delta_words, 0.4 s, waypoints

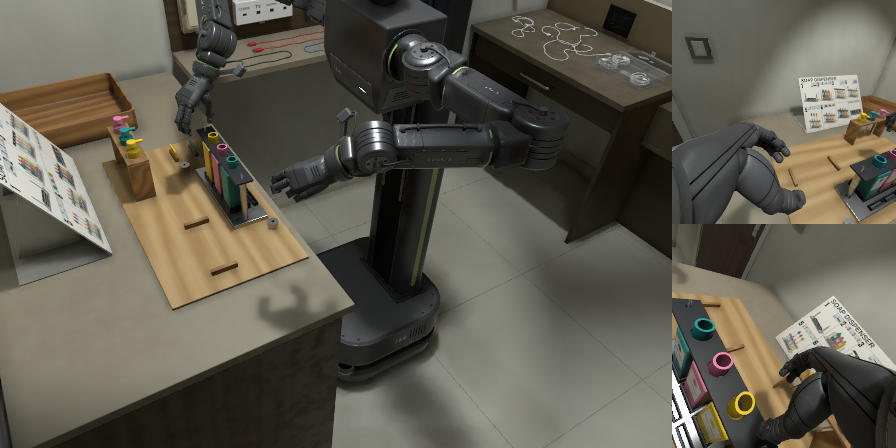R -300 715 1150, 0 100 1, -61 0 -79, 57, tips 13 4 105, 20 74 106, 6 74 105, -9 34 54, -18 33 47. L -57 640 839, -34 75 56, 86 0 51, 42, tips 12 -12 104, 20 -67 105, 5 -66 105, -9 -34 55, -18 -33 50. Base. Camera 1698, 3 66 75, 100 -4 0

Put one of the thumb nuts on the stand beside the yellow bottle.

R left 61 down 51 away 51 tipnear 1 ccw 18 open 1t500500500i500500500m500500500r500500501l500500502 L right 0t501500500i500500500r500500500l500500500 B500500500
